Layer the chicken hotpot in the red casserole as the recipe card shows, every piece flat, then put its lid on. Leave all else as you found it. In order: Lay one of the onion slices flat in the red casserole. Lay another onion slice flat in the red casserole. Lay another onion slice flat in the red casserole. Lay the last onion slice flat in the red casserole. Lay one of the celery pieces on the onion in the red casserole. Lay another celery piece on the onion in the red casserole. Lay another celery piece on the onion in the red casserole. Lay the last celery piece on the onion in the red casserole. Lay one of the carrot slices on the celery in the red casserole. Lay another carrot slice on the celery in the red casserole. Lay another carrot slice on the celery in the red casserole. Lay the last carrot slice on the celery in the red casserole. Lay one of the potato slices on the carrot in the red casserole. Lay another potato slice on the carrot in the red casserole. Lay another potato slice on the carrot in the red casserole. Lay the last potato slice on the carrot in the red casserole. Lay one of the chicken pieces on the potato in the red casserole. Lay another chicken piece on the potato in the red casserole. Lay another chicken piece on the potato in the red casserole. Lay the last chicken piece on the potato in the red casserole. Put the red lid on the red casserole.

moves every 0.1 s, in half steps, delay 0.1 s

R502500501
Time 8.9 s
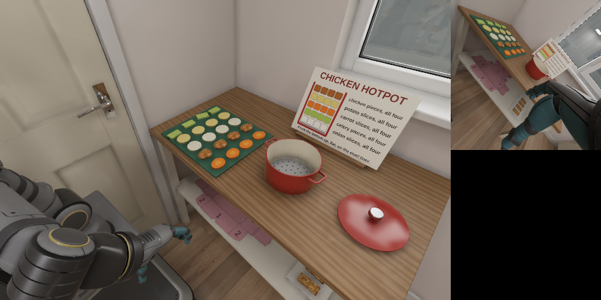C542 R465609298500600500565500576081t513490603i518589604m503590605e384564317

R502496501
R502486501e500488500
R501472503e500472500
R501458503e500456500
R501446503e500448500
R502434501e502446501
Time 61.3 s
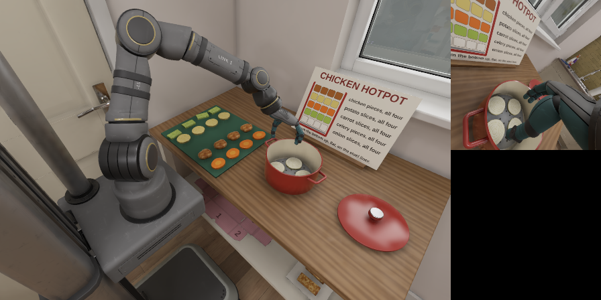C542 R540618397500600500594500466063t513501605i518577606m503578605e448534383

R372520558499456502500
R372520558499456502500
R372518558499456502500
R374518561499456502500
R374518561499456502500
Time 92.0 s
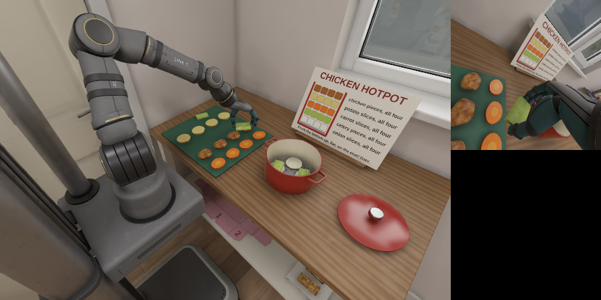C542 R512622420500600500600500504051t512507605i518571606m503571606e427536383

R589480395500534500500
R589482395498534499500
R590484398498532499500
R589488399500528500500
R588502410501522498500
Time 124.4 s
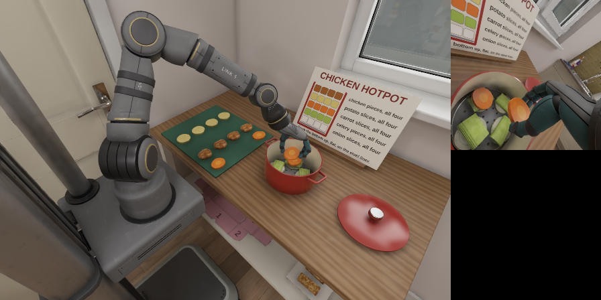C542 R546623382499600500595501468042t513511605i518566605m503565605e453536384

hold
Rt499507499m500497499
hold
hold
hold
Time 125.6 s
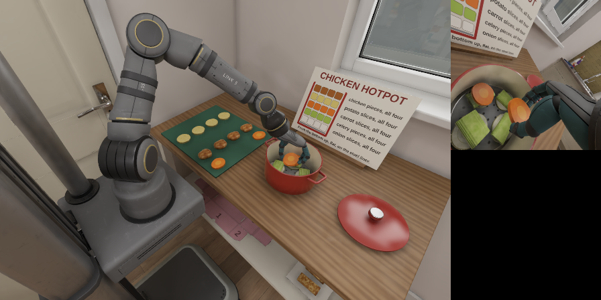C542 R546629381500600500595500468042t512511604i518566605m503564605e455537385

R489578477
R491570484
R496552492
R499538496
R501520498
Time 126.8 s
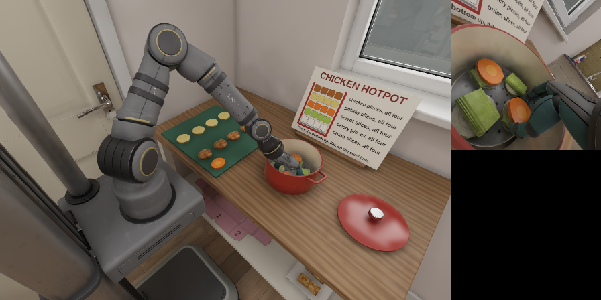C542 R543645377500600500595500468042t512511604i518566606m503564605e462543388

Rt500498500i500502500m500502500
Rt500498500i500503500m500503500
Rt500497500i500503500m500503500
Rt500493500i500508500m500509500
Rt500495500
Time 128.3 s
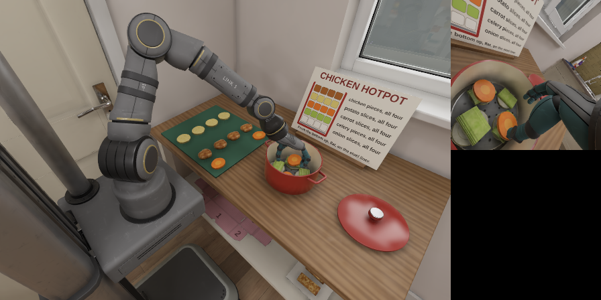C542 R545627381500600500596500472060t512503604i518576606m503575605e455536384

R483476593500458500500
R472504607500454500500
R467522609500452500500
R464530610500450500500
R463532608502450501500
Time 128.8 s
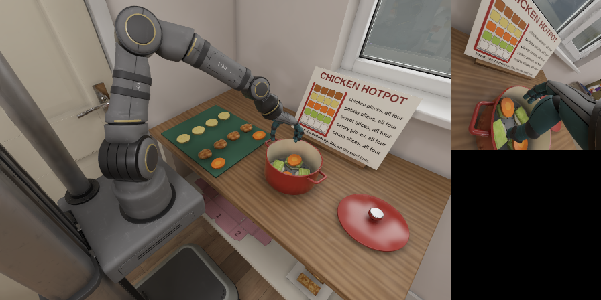C542 R542621401500600499600500502060t512503604i518576606m503575605e452533380

R463532608502452501500
R466532607502452501500
R466534607502452501500
R466540605502454501500
R465546602502460501500
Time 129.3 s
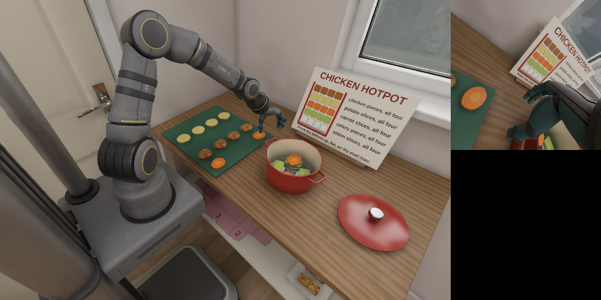C542 R534629424500600499593500537060t512503604i518576606m503575605e456535381

R470552587502470501500
R479552562
R488542534500492500500
R495524513
hold
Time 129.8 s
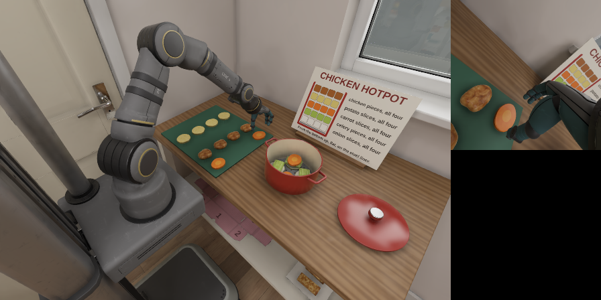C542 R528639441500600500583500555060t512503604i518576606m503575605e461541387

hold
hold
hold
R501514498t500498500i500502500m500503500
R501530498t500497500i500503500m500504500
R500544500
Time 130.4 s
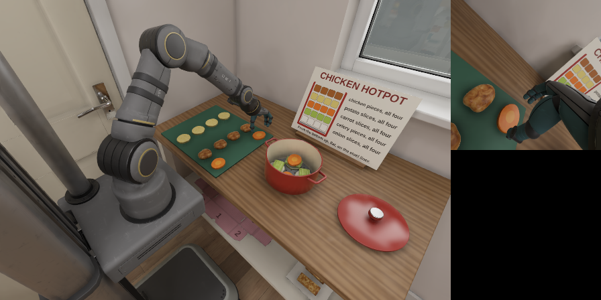C542 R528641441500600499583500556062t512502604i518577606m503576605e462542388

R500546500
R500538500
R501528498
R501516498
hold
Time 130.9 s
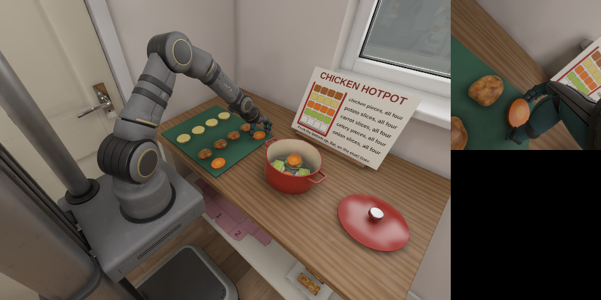C542 R528650441500600499583500556066t512500604i518578606m503579605e464547391

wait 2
Rt500504500i500499500m500497500
Rt500510500i500493500m500491500
Rt500513500i500489500m500488500
Rt500513500i500490500m500488500
Rt500502500i500501500m501500500
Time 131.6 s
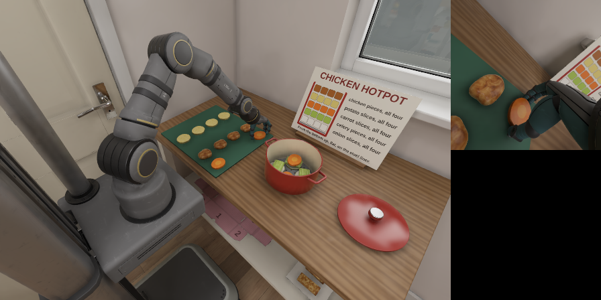C542 R528650441500600500583500556054t512506604i518573606m503573605e464547391

Rt501506500i500501500m500501500
Rt501508500i499499500m500500499
Ri499497500m500498500
Ri500495500m500496500
Rt500506500
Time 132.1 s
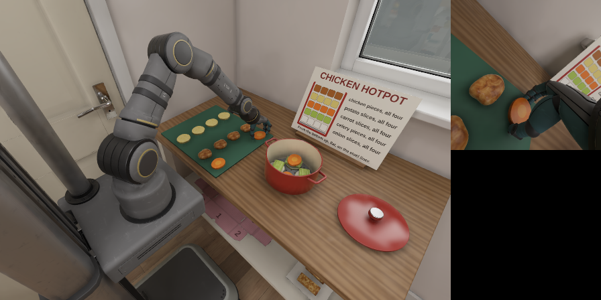C542 R528650441500600500583500556053t513508604i518574606m503573605e464547391

hold
hold
R500484500
R500462500
R502430501502498501500
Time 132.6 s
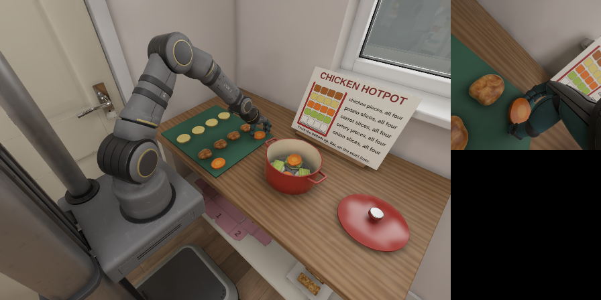C542 R528650441500600499583500556052t513508605i518573606m503572606e464547391

R503404499502494501500
R504388493500486500500
R506384481500478500500
R515398456500474500500
R524416430500474500500
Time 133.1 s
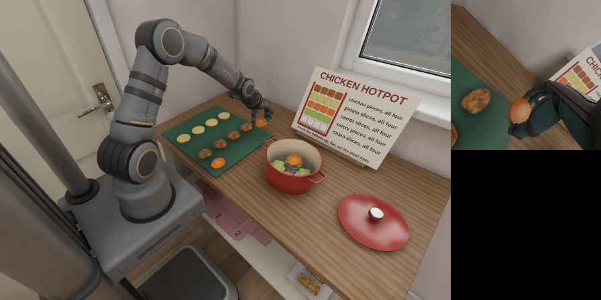C542 R528631441500600500579500561052t513508605i518573606m503572606e462537381

R533442403500474500500
R536462388500472500500
R539478378500470500500
R541484374500470500500
R543490373500470500500
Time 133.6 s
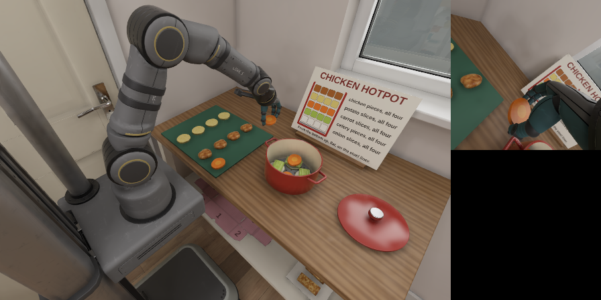C542 R534618421500600500565500576052t513508605i518573606m503572606e468529358

R543496375500472500500e519502432
R540512383500476500500
R535526398500482500500
R525538428500488500500
R515542456
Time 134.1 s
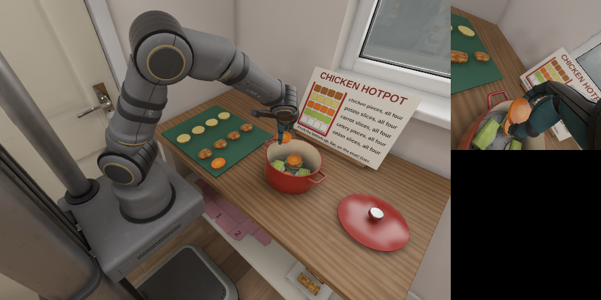C542 R542619396500600500550500587052t513508605i518573606m503572606e473529343

R505530480
R503516492
Rt499507500i499497500
hold
R500500500
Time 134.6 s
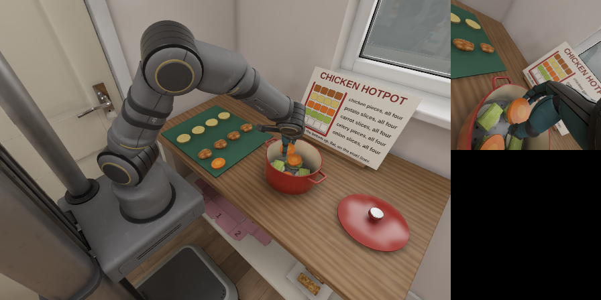C542 R544624390500600500547500588052t513508605i518573606m503572606e477532340

R497504501
R492520504
R485540507
R479562512
R476576515
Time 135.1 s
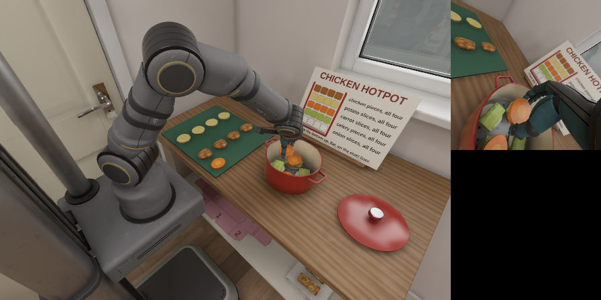C542 R543627391500600500547500588052t512508605i517573606m503572606e478532339

R479576512
R484568509
R490552505
R495538502
R499522502
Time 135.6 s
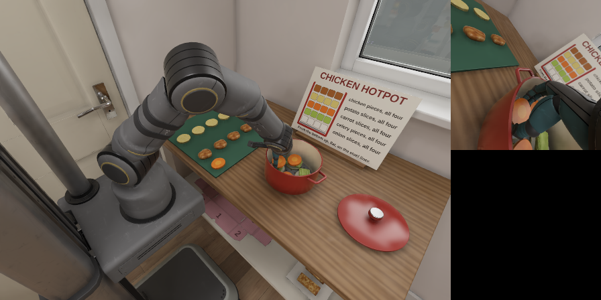C542 R539642393500600500547500588052t512508605i517573606m503572606e486539336

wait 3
Rt500505500m500498500
Rt500502500i500499500m500499500
Rt500499500i500501500m500501500
Rt500499500i500502500
Rt500498500i500502500m500502500
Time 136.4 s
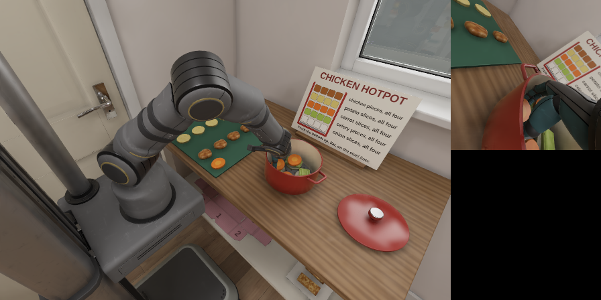C542 R539645393500600500547500588054t512507605i518573606m503573606e487541335

Rt500498500i500503500m500503500
Rt500497500m500503500
Rt500497500i500501500
R500496500
R500482500t501498500
R503464499
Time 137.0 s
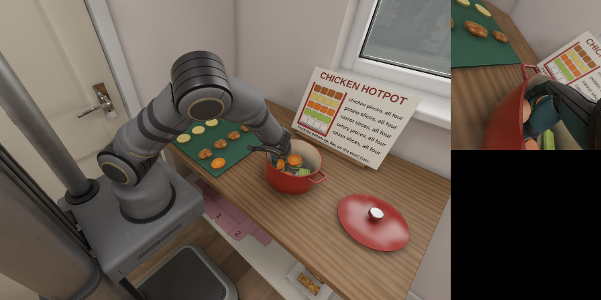C542 R539645393500600500547500588061t512503605i518576606m503576606e487541335

R510434495
R518412489
R523398487500494500500
R522400486499486502500
R503420491499478502500
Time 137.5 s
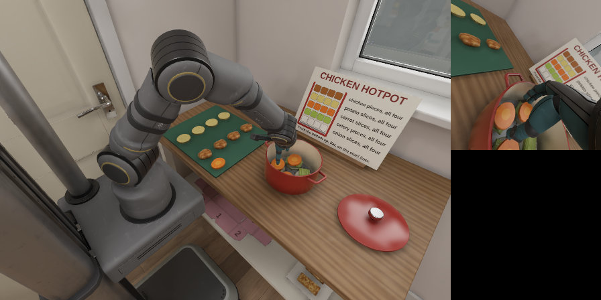C542 R541631392500600500547499588062t513502605i518576606m503577606e479534338

R480442497499472502500
R450472504500466500500
R428494512500460500500
R416512516500456500500
R414520517500454500500
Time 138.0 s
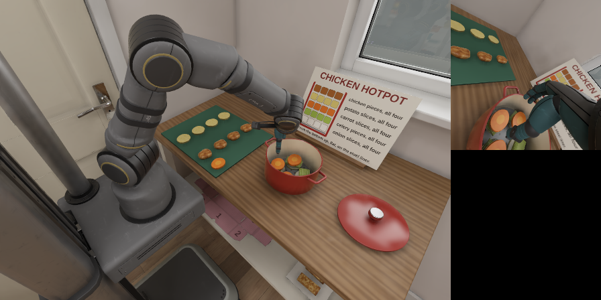C542 R536620391500600500527500596062t513502605i518576606m503577606e472529339

R414524517500454500500
R414524517500456500500
R414526517499456502500
R413524519499456502500
R413524519499454502500
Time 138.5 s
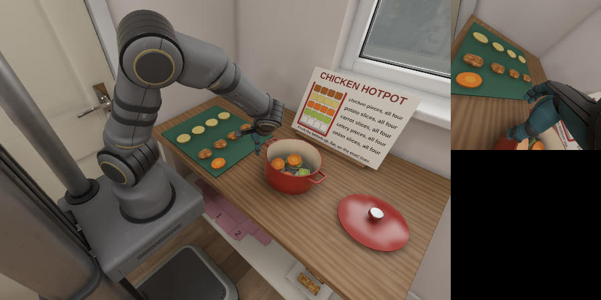C542 R517625395501600500494500600062t513502605i518576606m503577606e469528339

R414524517500454500500
R416528518500454500500
R416532518499456502500
R416538518499462502500
R418544517501468503500
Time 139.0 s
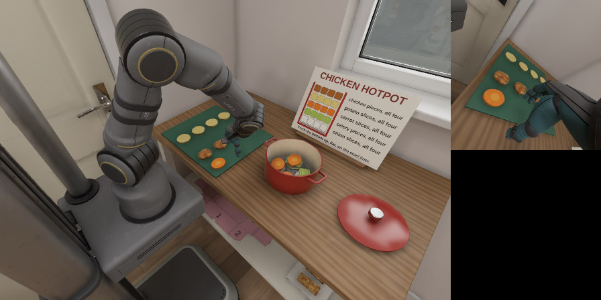C542 R498631399500600500461500592062t513502605i518576606m503577606e470528340

R437546512502480501500
R459544509
R480530504500496500500
hold
hold
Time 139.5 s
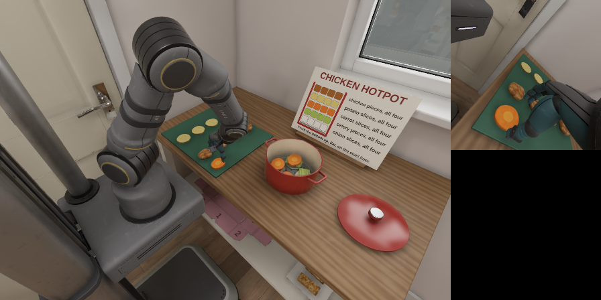C542 R486640402500600500448500585062t513502605i518576606m503577606e476531341

hold
R502514501500490500500t500502500i500499500m500497500
R504530499500482500500m500499500
R504544499500478500500t500506500i500497500m500498499
R503546499500480500500t500502500m500498500
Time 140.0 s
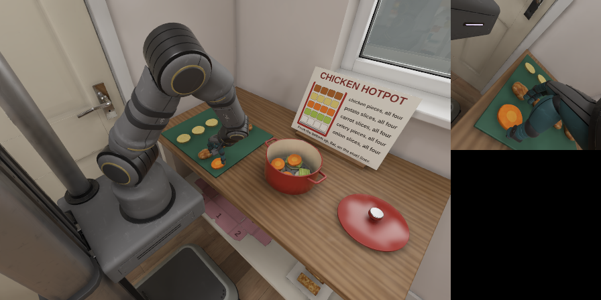C542 R485643402500600500442500581059t513503605i518576606m503575606e479533341

R500538500t500503500
R500528500t500499500m500499500
R500516500
Rt500499500
hold
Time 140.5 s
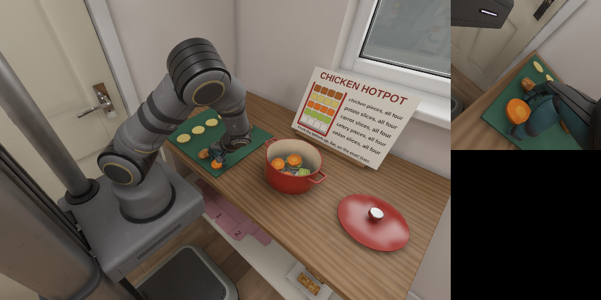C542 R486650401500600500436500577055t513505605i518573606m503573605e486539342

hold
Rt500502500i500498500m500497500
Rt500507500i500493500m500492500
Rt500511500i500489500m500488500
Rt500511500i500489500
Rt500499500i500495500m501500500
Rt500502499i500499499m500500499
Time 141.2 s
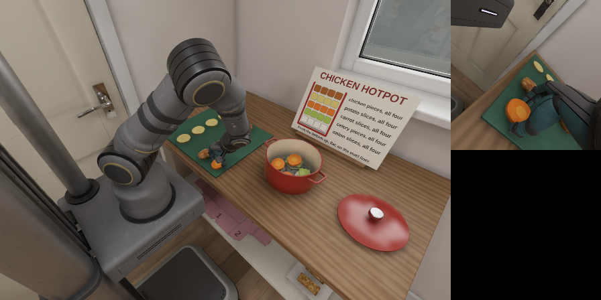C542 R485650401500600500436500577043t513510605i518566606m503565606e486539342

Rt500507499i500498499m500499499
hold
Rt500508500i500496500m500497500
Ri500495500m500496500
hold
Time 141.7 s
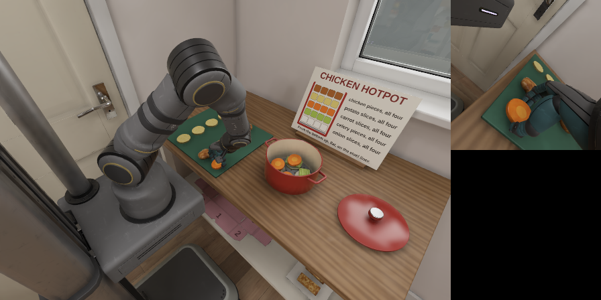C542 R486650401500600500436500577042t513511604i518566605m503566605e486539342

hold
hold
R502484501
R502462501
R500430500500504500500
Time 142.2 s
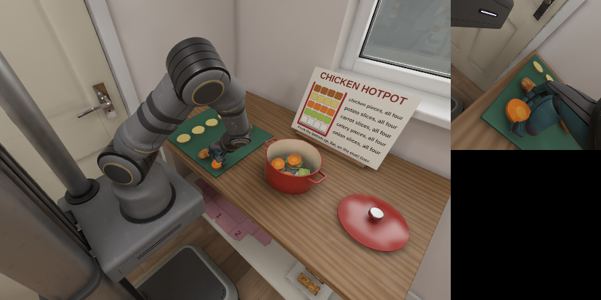C542 R486649401500600500436500577041t513511605i518565606m503565605e486539342

R500406500500508500500
R507390498500520500500
R516388495499530502500
R539402490499538502500
R564420486499542502500
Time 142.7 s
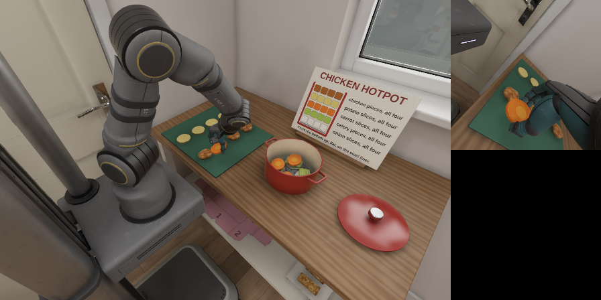C542 R487628401500600500446500584041t513511605i518565606m503565605e467527342

R589444480500544500500
R608464475500544500500
R615480472500544500500
R620490471500544500500
R620492471500546500500
